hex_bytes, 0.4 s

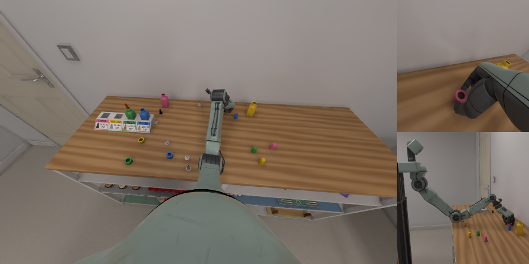R 164 618 696, -14 97 21, 84 0 55, 23, tips 19 27 149, 20 83 150, 8 54 76, -13 50 68. Base. Head 5 50. Camera 638, 0 77 64, 100 0 0

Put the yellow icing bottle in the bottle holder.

80080080080080080098C7FE74D8018008B28017F37F887E8017E9873800800800800800
